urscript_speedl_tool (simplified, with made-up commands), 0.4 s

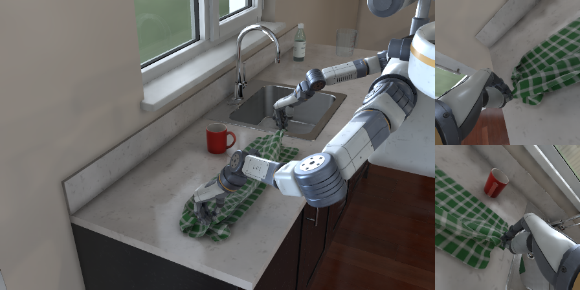R 229 749 1509, 0 100 0, -90 0 44, 0, tips 14 40 125, 22 51 126, 6 53 126, -13 47 122, -28 49 109. L -30 751 973, 1 100 -2, 90 -2 -44, 0, tips 16 -44 124, 17 -56 125, 4 -51 125, -12 -48 122, -28 -50 109. Camera 1749, -1 48 88, 100 2 0

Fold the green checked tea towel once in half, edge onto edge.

right: speedl(in_tool([0.002, -0.005, -0.075, -0.05, 0.01, 0.02]), a=5)
right: rq_move(255)
right: set_thumb([0.000, 0.000, 0.000])
right: set_index([0.000, 0.000, 0.000])
right: set_middle([0.000, 0.000, 0.000])
right: set_ring([0.000, 0.000, 0.000])
right: set_little([0.000, 0.000, 0.000])
left: speedl(in_tool([-0.002, -0.004, -0.075, 0.08, 0.00, 0.02]), a=5)
left: rq_move(255)
left: set_thumb([0.000, 0.000, 0.000])
left: set_index([0.000, 0.000, 0.000])
left: set_middle([0.000, 0.000, 0.000])
left: set_ring([0.000, 0.000, 0.000])
left: set_little([0.000, 0.000, 0.000])
